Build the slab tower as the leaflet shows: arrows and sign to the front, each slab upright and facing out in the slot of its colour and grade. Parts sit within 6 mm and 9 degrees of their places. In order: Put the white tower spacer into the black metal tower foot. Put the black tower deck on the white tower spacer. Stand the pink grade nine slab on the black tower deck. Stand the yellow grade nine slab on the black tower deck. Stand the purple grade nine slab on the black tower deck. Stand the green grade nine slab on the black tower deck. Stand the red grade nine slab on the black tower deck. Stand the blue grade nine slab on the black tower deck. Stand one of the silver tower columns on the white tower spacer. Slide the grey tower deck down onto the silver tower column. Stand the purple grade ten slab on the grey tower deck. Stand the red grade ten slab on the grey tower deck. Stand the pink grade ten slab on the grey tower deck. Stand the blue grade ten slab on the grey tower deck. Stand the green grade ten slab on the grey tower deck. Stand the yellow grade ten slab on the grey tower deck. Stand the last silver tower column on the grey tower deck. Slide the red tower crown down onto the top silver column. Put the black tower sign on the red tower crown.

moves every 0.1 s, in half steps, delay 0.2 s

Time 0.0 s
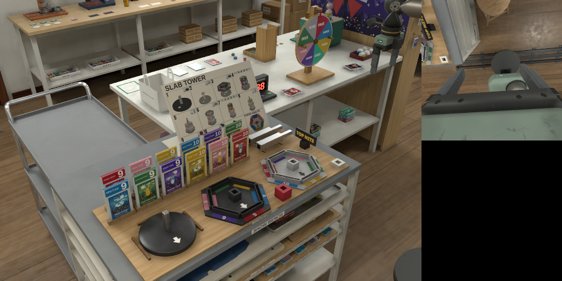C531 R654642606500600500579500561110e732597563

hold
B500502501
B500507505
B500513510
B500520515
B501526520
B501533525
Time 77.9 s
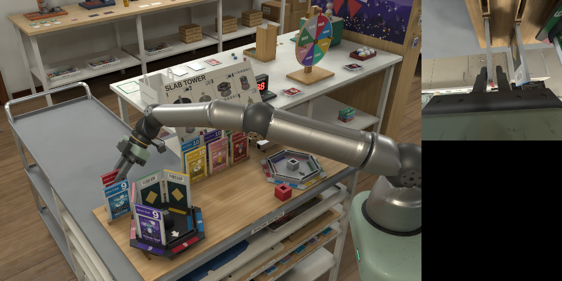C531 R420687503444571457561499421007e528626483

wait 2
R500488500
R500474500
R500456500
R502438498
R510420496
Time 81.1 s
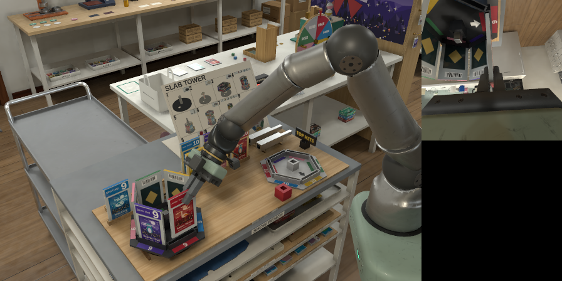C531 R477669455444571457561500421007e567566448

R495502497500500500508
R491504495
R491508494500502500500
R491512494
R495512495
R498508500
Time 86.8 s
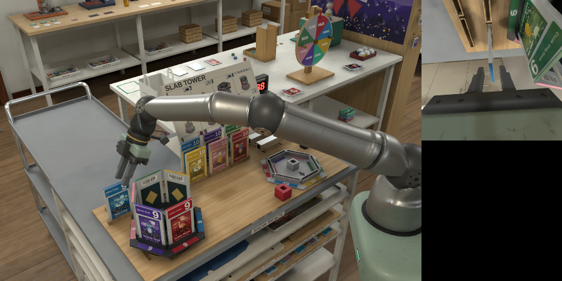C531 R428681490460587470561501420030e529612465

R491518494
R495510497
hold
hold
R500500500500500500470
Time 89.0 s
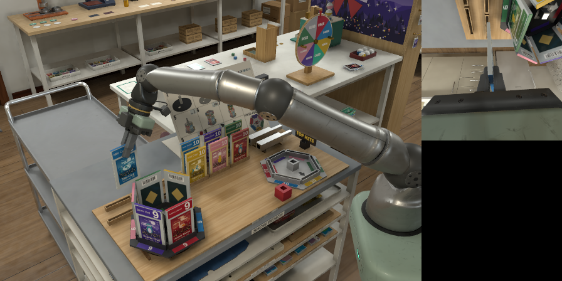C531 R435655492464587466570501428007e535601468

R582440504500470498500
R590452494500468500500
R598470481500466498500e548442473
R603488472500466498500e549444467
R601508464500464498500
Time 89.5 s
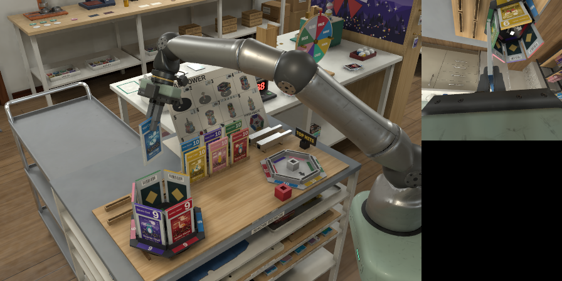C531 R456637494473587458585501448007e546584467

R597522463500464498500
R580538459500466498500
R560552459502468498500
R537570455502468498500
R518584454500468500500
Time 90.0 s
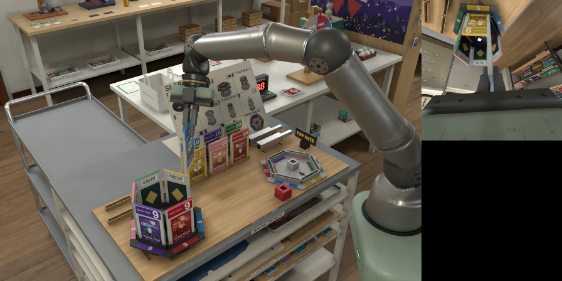C531 R482639485488587451598501478007e560571460

R501588457500470500500
R493584461500474500500e458538483
R489572470500480500500
R490556477500488500500
R494536489500494500500
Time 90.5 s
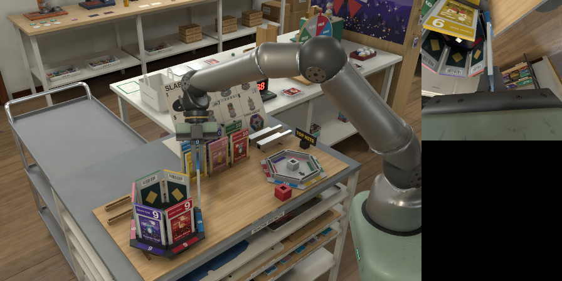C531 R486661473503587450600500507007e554575456

R497522496
R498512500
hold
hold
hold
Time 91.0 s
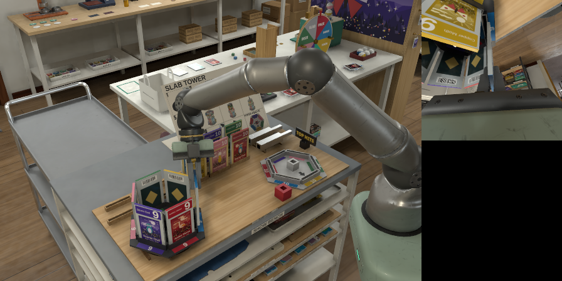C531 R485671470506587451599500513007e549580455

R496500503500500500508
R491502506
R489508506
R491512506
R494510503500498500500
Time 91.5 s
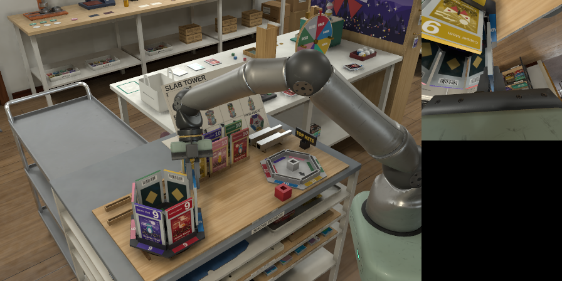C531 R484671471506587451599500513007e549581455

R496508501
R500508500
R500510500
R500516500
R500522500
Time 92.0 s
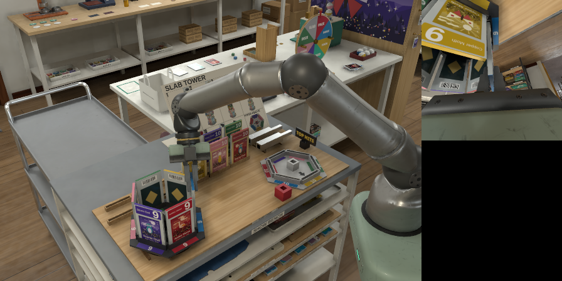C531 R482674471507587451599500514007e547583456

R500518500
R500510500
hold
hold
hold
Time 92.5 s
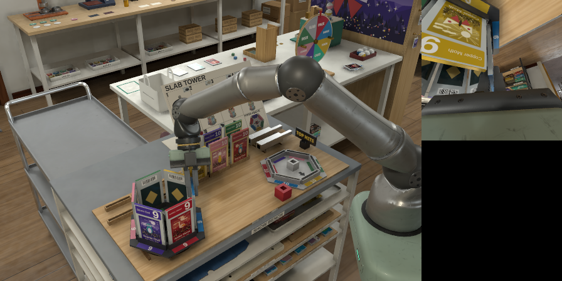C531 R482678471507587451599500514007e545585456

R500500500500500500510
R500500500500500500506
hold
hold
hold
hold
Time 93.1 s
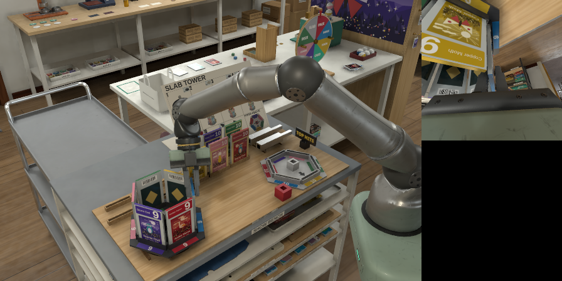C531 R482678471507587451599500514013e545585456

hold
R499488504500500500517
R499474508
R498456513
R498442514
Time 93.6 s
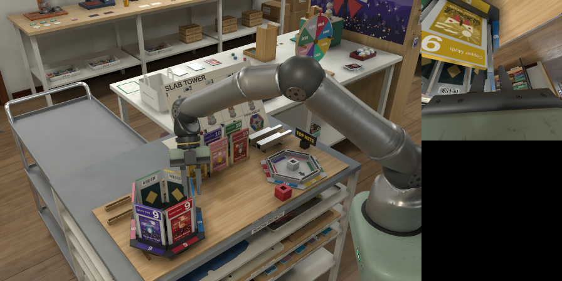C531 R482676472507587451599500514030e545585456

R498448514
R502464514500502500500
R510482521500506500500
R522492533502512500513
R535498551502518500500e517482507
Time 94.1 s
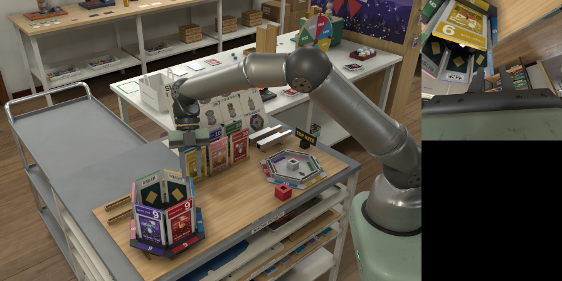C531 R482665476506587451599500512030e549581458

R548502567502524500500e521480513
R556504577504526499500e524478520
R561506583504528499500e524478522
R562508585504530499500
R560508585504530499500
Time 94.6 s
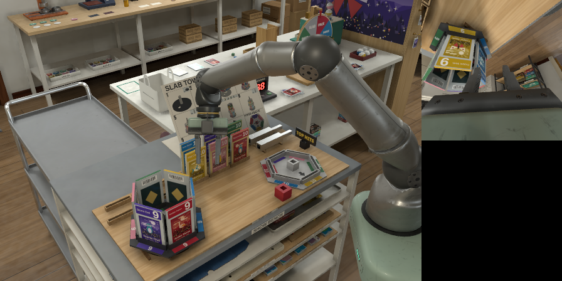C531 R495665492496588453600500492043e554575462

R560508587504528499500
R562512587506526499500
R560514587506524497500
R560516585504522497500e498508533
R560522587506520497500
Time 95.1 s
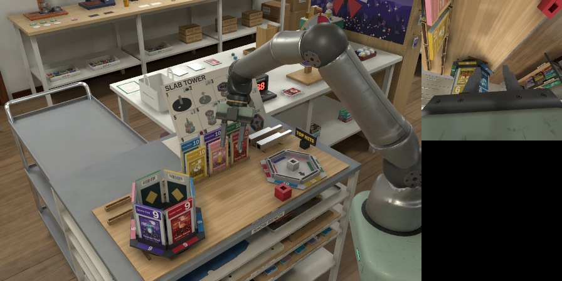C531 R512667516484590459594500465043e560571470

R560526585506516497500
R558528585506514497500
R556532586504514497500
R555534584502516500500
R554534586502516500500e490536561
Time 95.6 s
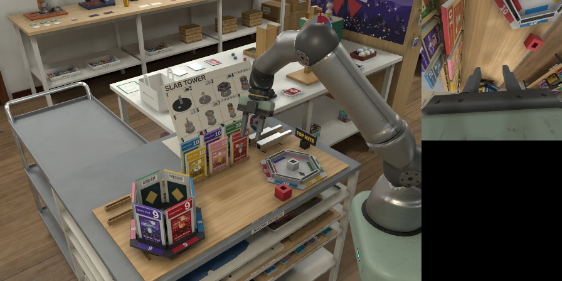C531 R528674540480592466587500450043e559575482

R554536586502516498500
R551536584502518498500
R554534586502518500500
R554534586502516500500
R552536586502516500500
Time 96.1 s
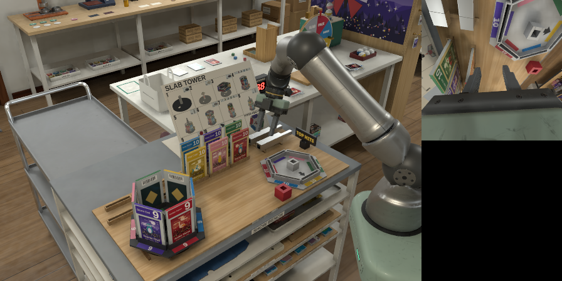C531 R543684564476592470577499437043e557585500

R552536586502518500500e516550568
R551536584502518500500e518554566
R547536581502516500500
R540532566502514500500
R531526549500510500500
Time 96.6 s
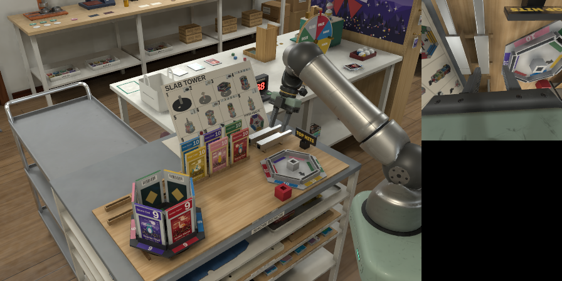C531 R558694587472593475566500425043e562599519

R515518528500506500500
R504514511
R500506502502502502500
hold
hold
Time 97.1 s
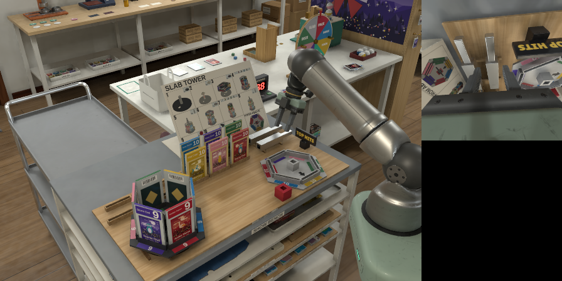C531 R563699597471593477561500421043e567607529

hold
R495510497500500498500
R493522493
R490534490
R488540490
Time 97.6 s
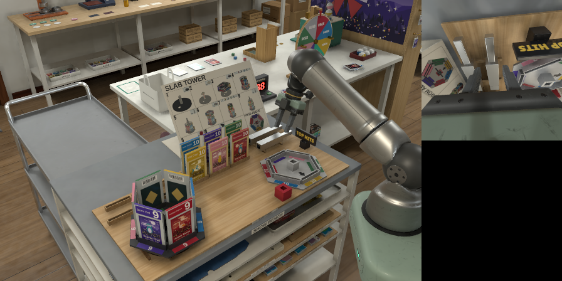C531 R562701596471593477561500421043e566607529

R488536492
R491524494
R497512496
hold
hold
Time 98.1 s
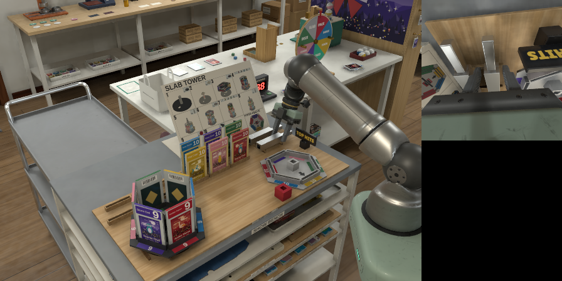C531 R560709594471593477561500421043e564611529

R500500500500500500460
R500500500500500500460
R500500500500500500469
hold
hold
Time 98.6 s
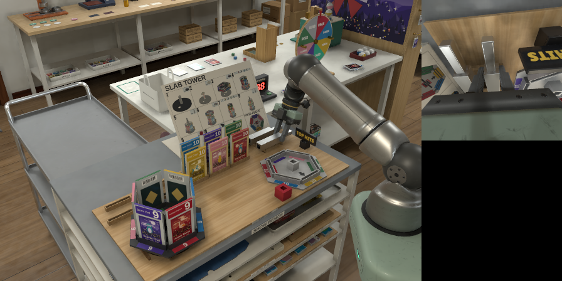C531 R560709594471593477561500421028e564611529

hold
R500488500
R500472498e497490494
R497454492500498500500
R493442483502494498500
R488434466507488493500
R478430447510480488500
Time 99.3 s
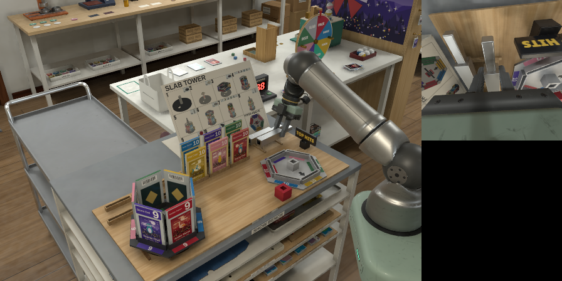C531 R559702593471593477562500421028e564608527

R472432432512476486500
R471436426514474485500e466440400
R468440422516474485500
R464444421518472485500
R464448423518472485500
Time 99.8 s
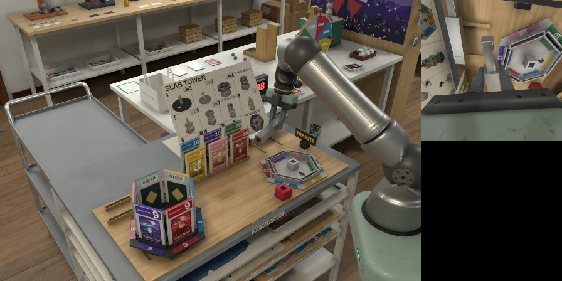C531 R553684577486598484576500435028e557591506

R462450423520472486500
R458454424520472488500
R456454424520472488500e509468389
R451458427523474490500e509476391
R447460428525474490500
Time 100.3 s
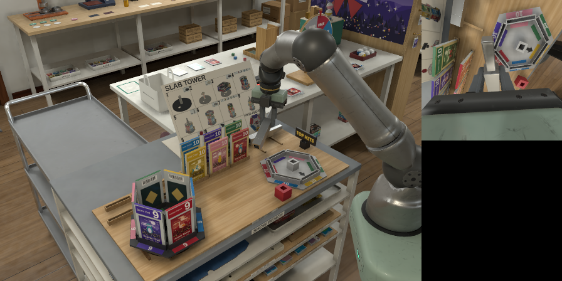C531 R542670555501600502591500458028e556576476

R443460433525476492500
R440464435525476494500
R434466437525476494500
R430466437528476495500
R424466438528476497500
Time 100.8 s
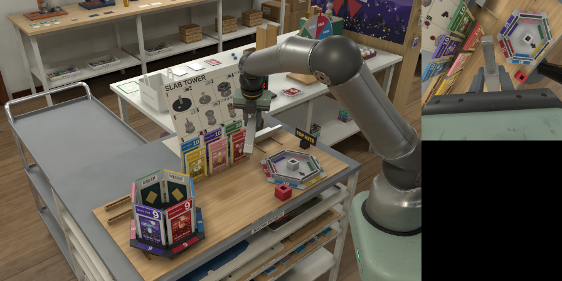C531 R527660536505596526598500481028e560571447

R424466436526476497500
R424464436524478500500e506530422
R424462436525476502500
R425460434525476502500
R429458433523476502500
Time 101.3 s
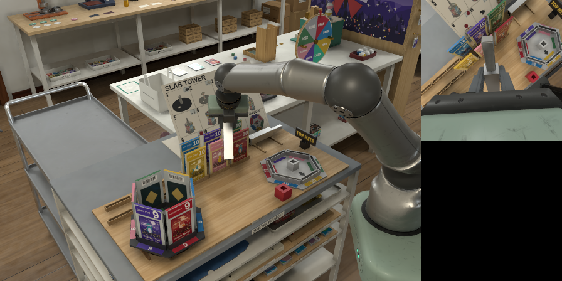C531 R506650519498586550600500503028e563577424

R429460431523474504500
R431464429523474506500
R430468427523474506500
R432476425524474508500
R434490426524474510500
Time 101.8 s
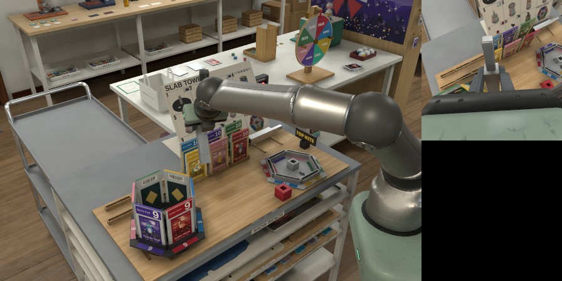C531 R486639500481573566596500528028e568584407

R438506428522474510500
R441530433522474512500
R448550438523476514500
R458566445523480514500
R468574455521482513500
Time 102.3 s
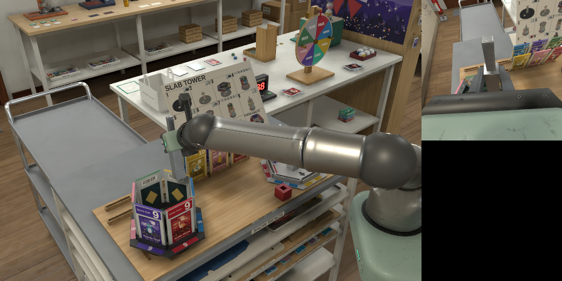C531 R468641480458554573587500550028e571596393

R476570470516486509500
R486558480510492508500
R492540489505496505500
R497524496
R500512500
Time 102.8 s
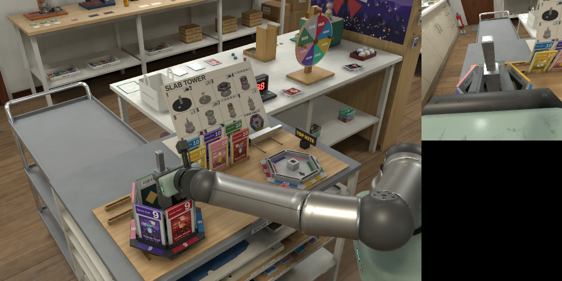C531 R461659471444538574579500561028e570619381

hold
hold
hold
R501508504502500500500
R503516506
R503518504
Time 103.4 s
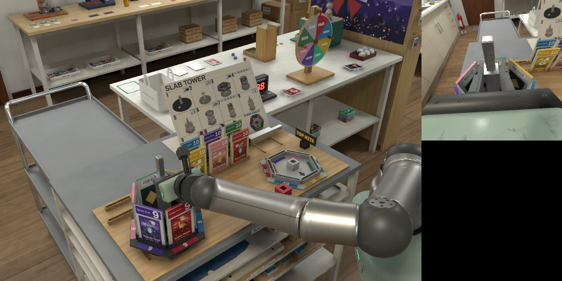C531 R461661470443537574579500561028e570622380

R500518500
R500524500
R500530500
R500536502
R498540502
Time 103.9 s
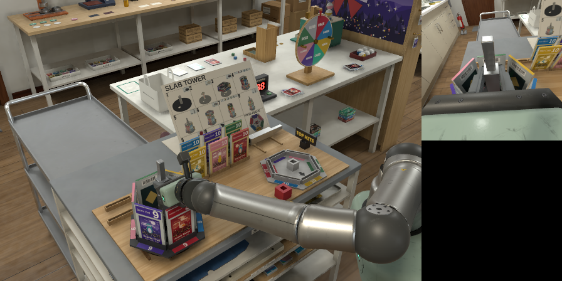C531 R461665471443536574579500561028e569625380

hold
hold
hold
R500516502499500496500
R500494502500500500500
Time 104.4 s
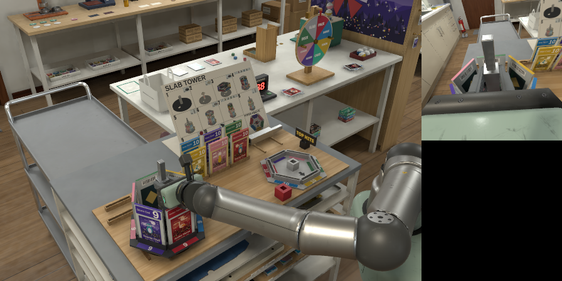C531 R461665471442534575579501561028e569628379

R500486502
R500480502
hold
hold
R500498500502500500500
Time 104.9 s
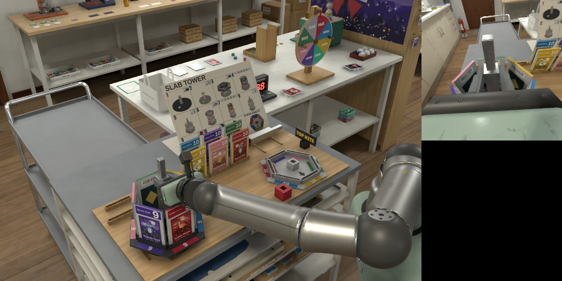C531 R462663471442534575579501561028e570626379

hold
R500500498
R498504498
R498506498502500500500
R498512500
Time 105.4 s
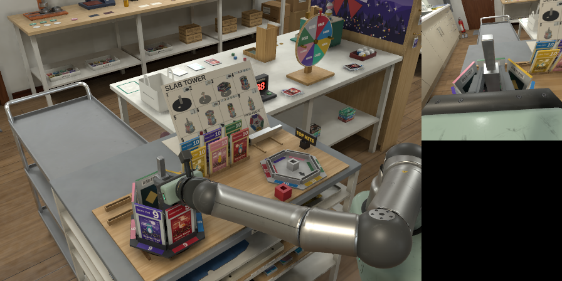C531 R462662471443533575579500561028e570627379

R500516500
R500524502
R500530502
R498534502502500500500
R498538502
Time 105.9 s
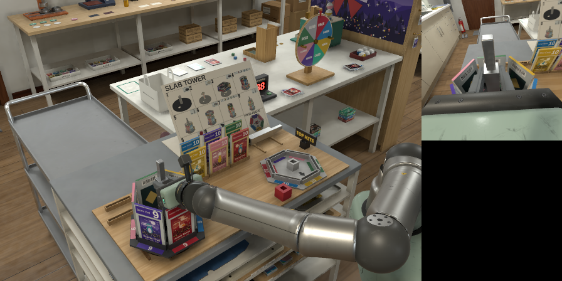C531 R461665471442533575579499561028e570629379

hold
hold
hold
hold
R500500502500500500517
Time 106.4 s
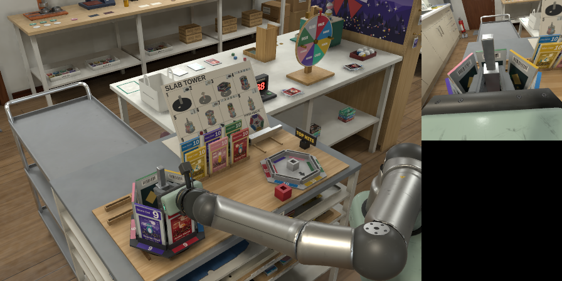C531 R461670471442532575579499561028e569633378

hold
hold
hold
hold
hold
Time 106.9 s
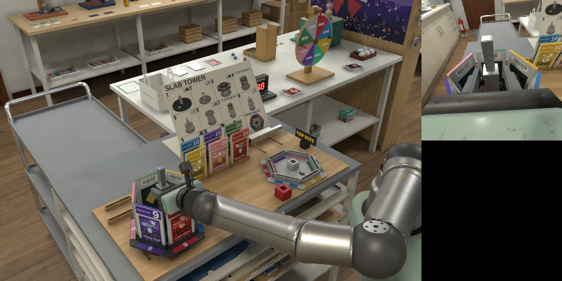C531 R461670471442533575579500561045e569633378

R506498491
R515494481
R523488471
R527484469
R527486479500502498500
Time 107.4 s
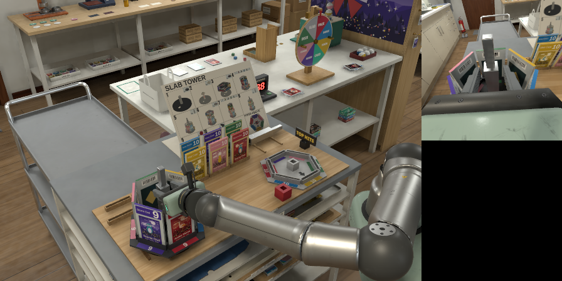C531 R463669468442532575579499561045e571633377

R526488495497506496500
R535482512493512495500
R551476525489518494514
R565470535486522492500
R574468542484526491500
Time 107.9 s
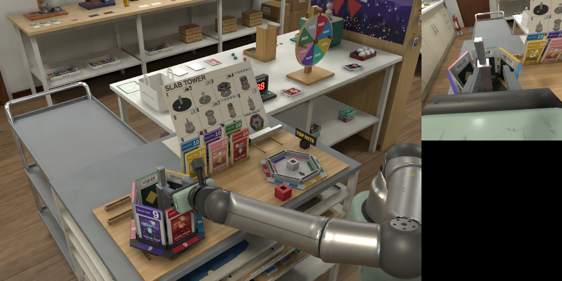C531 R472664467448537577583499556045e578628374

R579468547480530489500
R580472549480530491500
R576478552480530491500
R574486554479528494500e493450530
R571500559479528494500e484454533
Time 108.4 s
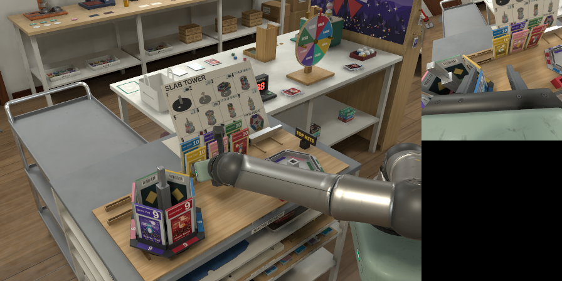C531 R493656479472554580594500534059e581610379

R568512561479528496500e475456541
R563526568477528496500e464456549
R560534573475528498500
R560534575476528500500
R562530572478528500500
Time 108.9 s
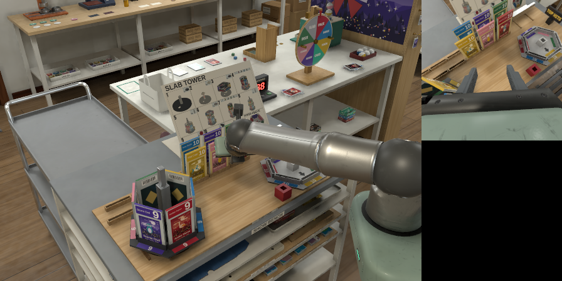C531 R512659496495571570600500508059e576596389

R561526570478528500500
R561522568476526502500
R562520564476526504500
R561522560479528506500
R559524557479528506500
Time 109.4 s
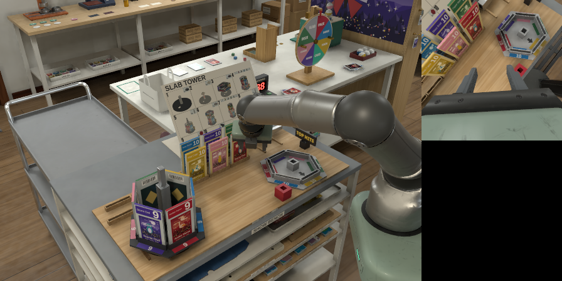C531 R529667516510585552598500481059e565584410

R556526555479528508500
R556528551481528509500
R553532548481528509500
R553538546481528509500
R550540544482528511500
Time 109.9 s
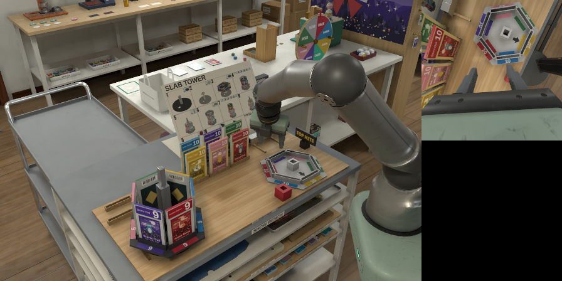C531 R545674530515594530590500456059e559576434

R550542540482528513500
R548544540482528515500
R546550541484528515500e490512595
R545552537486528515500
R538550532488524512500
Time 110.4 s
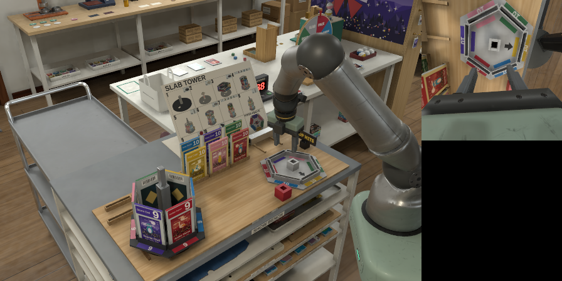C531 R559686542508599510574501433059e556574461

R531544525492518510500
R517534513495512507500
R507524505
R502512502
hold
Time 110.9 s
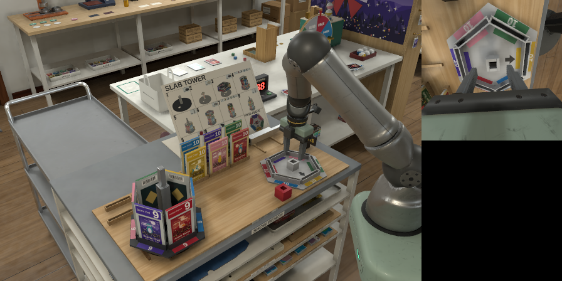C531 R567698549500600501561501421059e554579481

R500500500
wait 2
R500506498
R499514494498500500500
R499524494
R500532498
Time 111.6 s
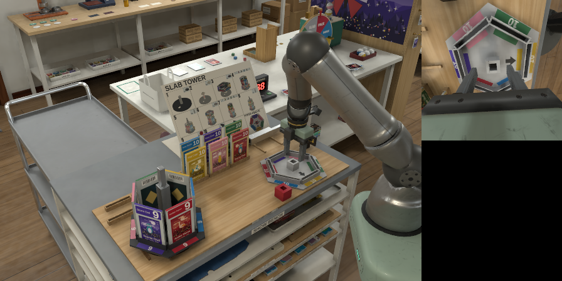C531 R567700549500600501561501421059e554580483

R502534500
R502532500
R500526498
R500518500
hold
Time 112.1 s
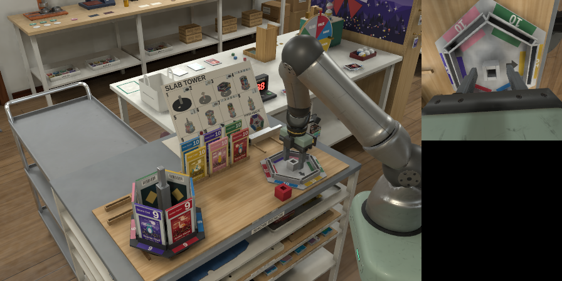C531 R567708548500600500561500421059e552584487

R500502500
R500500500500500500460
R500500500500500500460
R500500500500500500460
R500500500
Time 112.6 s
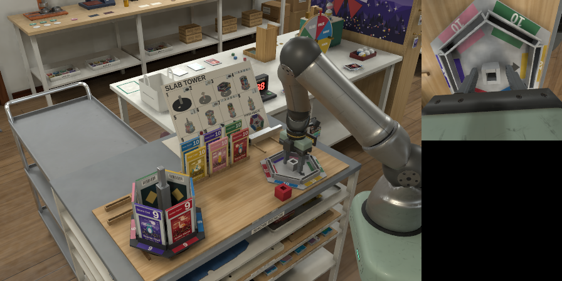C531 R567710548500600500561500421040e551585489

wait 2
R500488500
R498472500
R493450495
R481432487e509470448
R465424472e510466429
